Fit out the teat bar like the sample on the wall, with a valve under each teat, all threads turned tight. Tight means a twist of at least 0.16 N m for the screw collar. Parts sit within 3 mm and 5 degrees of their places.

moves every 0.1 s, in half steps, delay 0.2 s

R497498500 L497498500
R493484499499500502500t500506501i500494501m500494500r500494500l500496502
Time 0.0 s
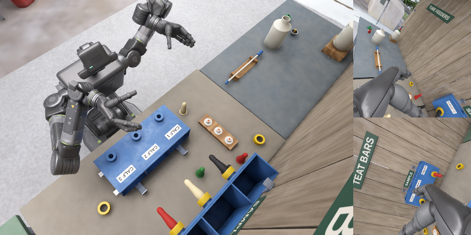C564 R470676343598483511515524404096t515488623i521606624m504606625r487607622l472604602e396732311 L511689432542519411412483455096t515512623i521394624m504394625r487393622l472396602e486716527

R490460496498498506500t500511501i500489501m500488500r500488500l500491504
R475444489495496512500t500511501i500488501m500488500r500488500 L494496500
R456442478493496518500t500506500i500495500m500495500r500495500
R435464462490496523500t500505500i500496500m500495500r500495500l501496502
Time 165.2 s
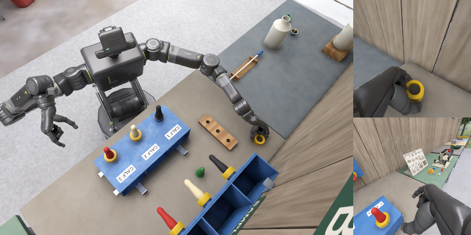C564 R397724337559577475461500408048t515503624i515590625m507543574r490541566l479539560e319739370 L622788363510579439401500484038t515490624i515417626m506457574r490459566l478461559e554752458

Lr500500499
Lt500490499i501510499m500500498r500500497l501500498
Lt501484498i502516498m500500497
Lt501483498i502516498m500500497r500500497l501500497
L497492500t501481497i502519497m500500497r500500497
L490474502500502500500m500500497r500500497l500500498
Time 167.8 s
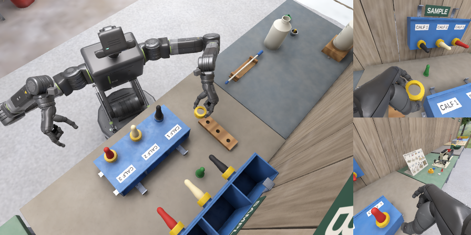C564 R397724337559577475461500408048t515503624i515590625m507543574r490541566l479539560e319739370 L537742378458579456427500568034t515486625i515420625m506455563r490458556l478458551e557740486

L389460520500528503500e497472473
L395460520500524503500
L404464519500520500500
L427472516500514500500
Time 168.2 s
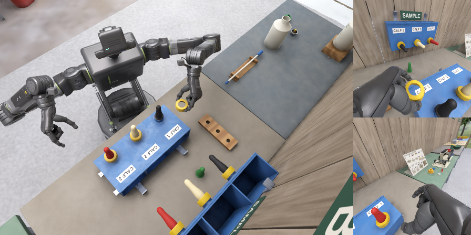C564 R397724337559577475461500408048t515503624i515590625m507543574r490541566l479539560e319739369 L512733383448579467445500584034t515486625i515420625m506455563r490458556l478458551e556735482

L450480512500510500500
L473488506
L486494504
L495496503
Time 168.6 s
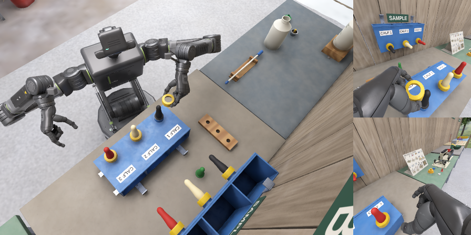C564 R397724337559577475461500408048t515503624i515590625m507543574r490541566l479539560e319739369 L499728385446579471453500588034t515486625i515420625m506455563r490458556l478458551e555730476

L499496504499502502500
hold
hold
hold
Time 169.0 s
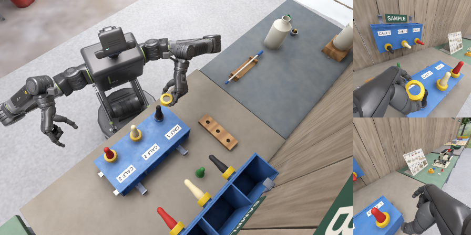C564 R397724337559577475461500408048t515503624i515590625m507543574r490541566l479539560e319739369 L497728386446579472454500589034t515486625i515420625m506455563r490458556l478458551e555730475

hold
L488502495
L475504489
L462506483498498499500
L458506482
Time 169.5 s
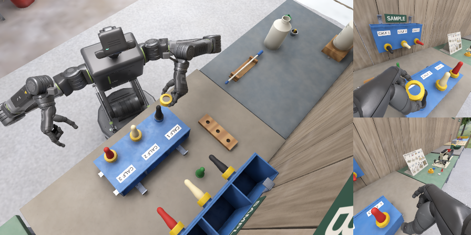C564 R397724337559577475461500408048t515503624i515590625m507543574r490541566l479539560e319739369 L496728385445579472454500589034t515486625i515420625m506455563r490458556l478458551e555730475

L463508484
L475514489498500499500
L488528495e501504498
L496542502
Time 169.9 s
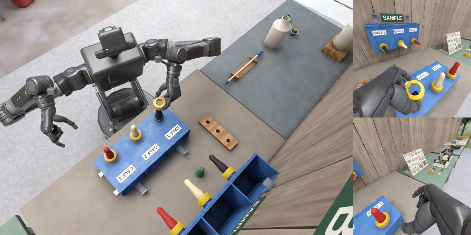C564 R397724337559577475461500408048t515503624i515590625m507543574r490541566l479539560e319739369 L489730381446579471453501588034t515486625i515420625m506455563r490458556l478458551e554728468

L502558504
L502568504
L500570503
L500562503
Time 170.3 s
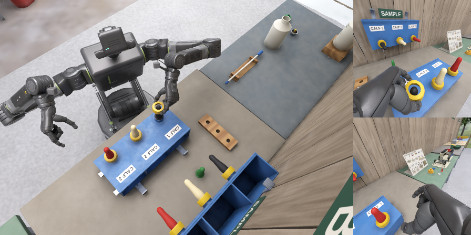C564 R397724337559577475461500408048t515503624i515590625m507543574r490541566l479539560e319739370 L488739381446579471453501588034t515486625i515420625m506455563r490458556l478458551e554730469

L500552503
L500542503
L500532503
L500524503
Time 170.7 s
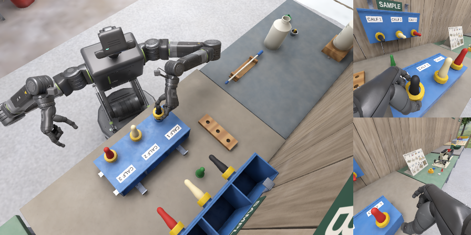C564 R397724337559577475461500408048t515503624i515590625m507543574r490541566l479539560e319739370 L488752381446579471453501589034t515486625i515420625m506455563r490458556l478458551e556737471

L500518503e500502506
L502516501500502500500
L501508498500514500500
L501502498500528500500
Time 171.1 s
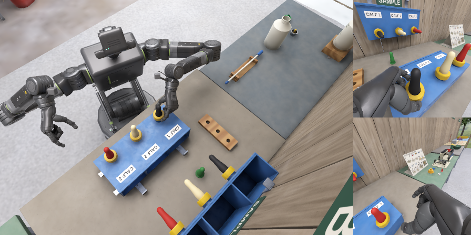C564 R397724337559577475461500408048t515503624i515590625m507543574r490541566l479539560e319739370 L488757381446579471454501589034t515486625i515420625m506455563r490458556l478458551e556739472

L503502497500536500500
L503502497500538500500
L501500498500538500500
L500500497500540500500
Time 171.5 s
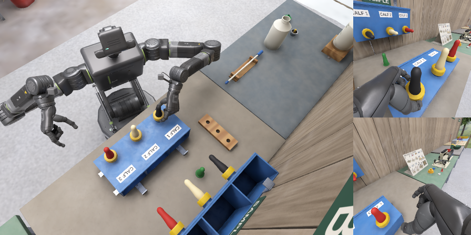C564 R397724337559577475461500408048t515503624i515590625m507543574r490541566l479539560e319739370 L488758381442579481470501596034t518487625i515420625m506455563r490458556l478458551e557741473

L500500497500540500500
L500500497500536500500
L500500500500524500500t498482497r500499499
hold
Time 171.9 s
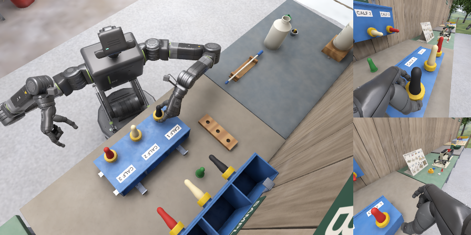C564 R397724337559577475461500408048t515503624i515590625m507543574r490541566l479539560e319739370 L488758380439579497496501600034t518487625i515420625m506455563r490458556l478458551e557744471

hold
hold
Lt499491499i501509499
L500498503t501500500i500501500
Lt500501500i500499500
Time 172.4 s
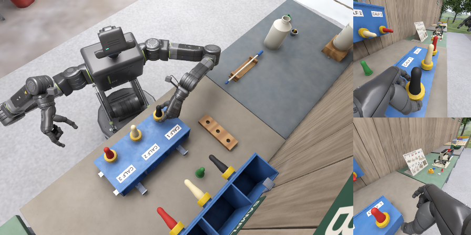C564 R397724337559577475461500408048t515503624i515590625m507543574r490541566l479539560e319739370 L488758380439579502504501600036t518488625i515419625m506455563r490457556l478458551e556745469

L500496500500498500500t500502500i500499500
L497496492502486501500t500502500i500498500
L499498486503472500500t500502500i500497500e498480499
L514498491501464498500t499505500i500494500m500501504r500501504l500501503e501480514
L531498498500462500500t499502500i500495500m500502507e504486532
L542498497499460502500t498499500m500501509r500502507l501502506
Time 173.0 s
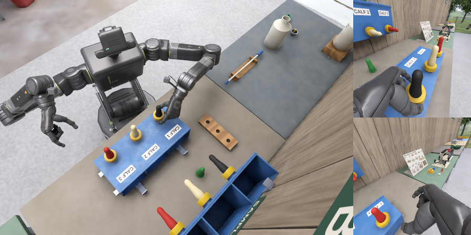C564 R397724337559577475461500408048t515503624i515590625m507543574r490541566l479539560e319739370 L488758378439579495492499600045t517496624i515416625m506455563r490457556l478458551e556743469

L545498494500462500500t497497500
L540498490498462499500t497494500m500499504r500499503l500500503
L532498494498464499500m500499502r500500502l500500502
L515500537500476500500t499493501m500500502r500500502l500500502
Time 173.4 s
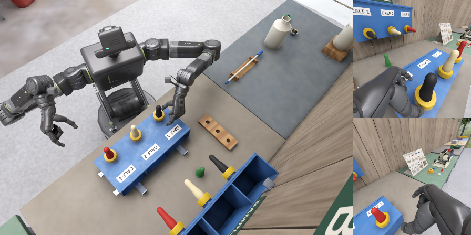C564 R397724337559577475461500408048t515503624i515590625m507543574r490541566l479539560e319739370 L496757377442579480466499594051t515500624i515412625m506457572r490459563l479461557e557741474

L494498583t501493501
L460498601t501497500
L433498583t502501500r500501501
L449500535e498486493
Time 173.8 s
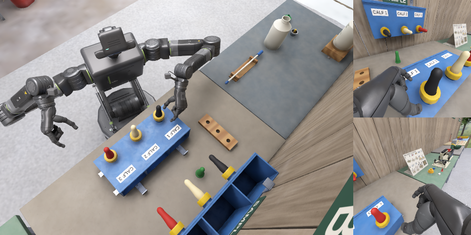C564 R397724337559577475461500408048t515503624i515590625m507543574r490541566l479539560e319739370 L498758385445579471453500588043t514493625i515412625m506457574r490459565l478461559e557741482

L481500489
L495500464t500501500
L489500458
L476500463
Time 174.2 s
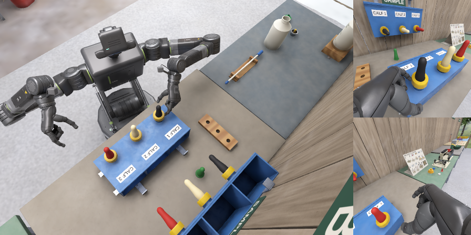C564 R398724337559577475461500408048t515503624i515590625m507543574r490541566l479539560e320739369 L491758390446579471453500588045t515494625i514411625m506457574r490460566l478461559e557740484

L471500469
L485500463i502503501
L506500460i502505501
L528500474i501502501
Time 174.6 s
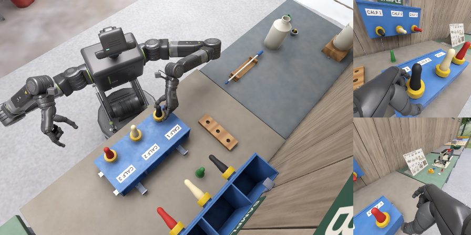C564 R397724337559577475461500408048t515503624i515590625m507543574r490541566l479539560e320739369 L487758383446579472453500588047t515494625i515409625m506457574r490460566l478461559e557738475

L538498496i499500500
L544498501
L543498493t499494500
L541498480
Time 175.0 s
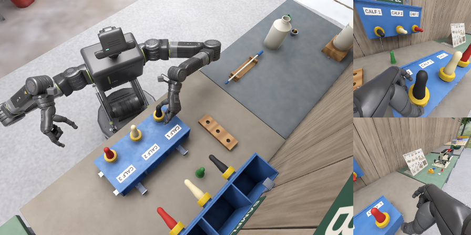C564 R397724337559577475461500408048t515503624i515590625m507543574r490541566l479539560e319739369 L492758379446579472454499589050t516499624i516412626m506457574r490460566l478461559e556739473

L531498482t500492501
L515498526t501491501e500496534
L494498577t502492501
L460496601t501497500
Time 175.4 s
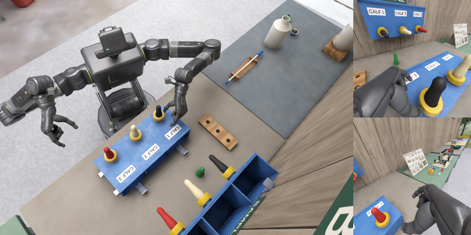C564 R397724337559577475461500408048t515503624i515590625m507543574r490541566l479539560e320739369 L499758376445579472454499589047t514497624i515412626m506457574r490460566l478461559e557741475

L435498584t501502500
L450500533
L482500487t500503500
L495502464
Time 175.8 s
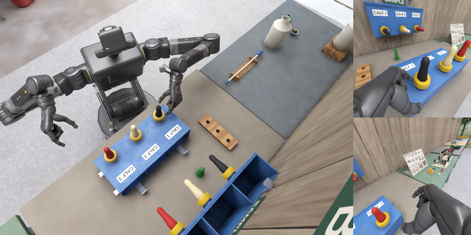C564 R397724338559577475461500408048t515503624i515590625m507543574r490541566l479539560e319739370 L491758393446579471453500588043t515492625i515412626m506457574r490460566l478461559e557741486

L489502458i502501500
L476500463i502501500
L472500468i502502500
L483500464
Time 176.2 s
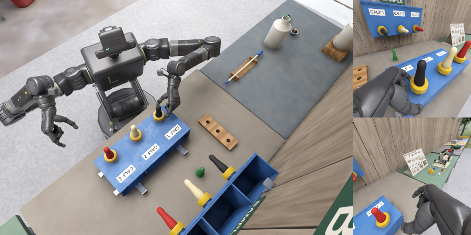C564 R398724337559577475461500408048t515503624i515590625m507543574r490541566l479539560e320739369 L490758386446579471453500588046t515494625i514410625m506457574r490460566l478461559e557740480

L506498460i502504501e495494469
L526498473500500500500
L538498496i499500500
L544500501
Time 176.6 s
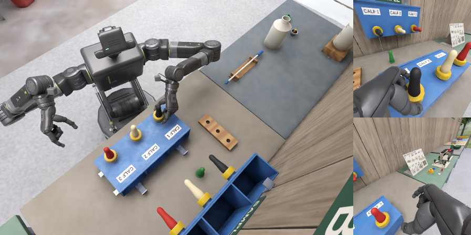C564 R397724337559577475461500408048t515503624i515590625m507543574r490541566l479539560e319739370 L488758379446579472454499589046t515496625i516412626m506457574r490460566l478461559e556739471

L546498493t499495500
L541498480t500494500
L531498482t500492500
L515498526t501491500
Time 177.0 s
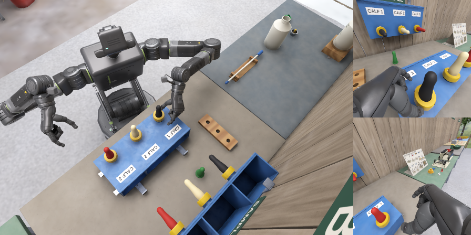C564 R397724337559577475461500408048t515503624i515590625m507543574r490541566l479539560e319739370 L496758378446579472454499589051t514500624i515412625m506457574r490460566l478461559e557740475

L494498577t502492500
L461498599t501497500
L435498584t500502500
L450500533
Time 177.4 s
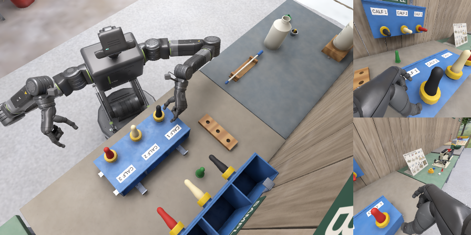C564 R397724337559577475461500408048t515503624i515590625m507543574r490541566l479539560e319739370 L498759385446579472453500588042t515491624i515412625m506457574r490460566l478461559e557741482

L481500489t500503500e500488476
L495500464
L489500458
L476500463i502501501
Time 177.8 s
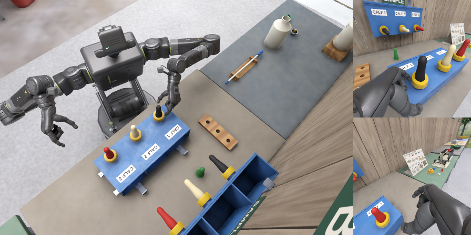C564 R398724337559577475461500408048t515503624i515590625m507543574r490541566l479539560e319739370 L491759390446579471453500588045t515494624i513411625m506457574r490460566l478461559e557740484

L472500468
L486500464i502504501
L506500460i502505500
L526498473
